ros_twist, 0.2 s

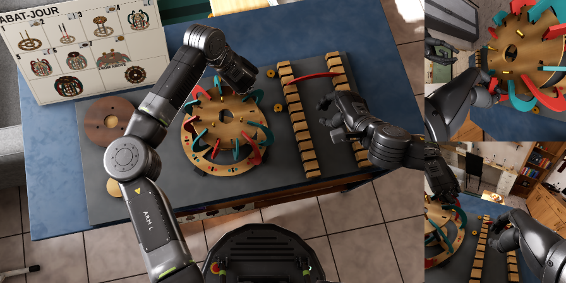R 470 -77 221, 13 34 -93, 99 -2 13, 16, tips 15 31 125, 24 62 125, 6 62 125, -10 40 66, -21 39 60. L 580 131 171, 40 -10 -91, 66 72 22, 0, tips 14 -41 124, 23 -50 124, 5 -53 125, -10 -43 56, -22 -42 51. Base. Camera 138 190 1165, 27 1 -96, 0 -100 -1

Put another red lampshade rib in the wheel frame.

right_twist: {linear: {x: 0.000, y: 0.000, z: 0.000}, angular: {x: 0.00, y: 0.00, z: 0.00}}
right_gripper: {position: 0.016}
right_thumb: {thumb_x: 0.000, thumb_y: 0.000, thumb_z: 0.000}
right_index: {index_x: 0.000, index_y: 0.000, index_z: 0.000}
right_middle: {middle_x: 0.000, middle_y: 0.000, middle_z: 0.000}
right_ring: {ring_x: 0.000, ring_y: 0.000, ring_z: 0.000}
right_little: {little_x: 0.000, little_y: 0.000, little_z: 0.000}
left_twist: {linear: {x: -0.002, y: 0.002, z: -0.021}, angular: {x: 0.04, y: -0.02, z: 0.07}}
left_gripper: {position: 0.000}
left_thumb: {thumb_x: 0.000, thumb_y: 0.000, thumb_z: 0.000}
left_index: {index_x: 0.000, index_y: 0.000, index_z: 0.000}
left_middle: {middle_x: 0.000, middle_y: 0.000, middle_z: 0.000}
left_ring: {ring_x: 0.000, ring_y: 0.000, ring_z: 0.000}
left_little: {little_x: 0.000, little_y: 0.000, little_z: 0.000}
cmd_vel: {linear: {x: 0.000, y: 0.000}, angular: {z: 0.00}}
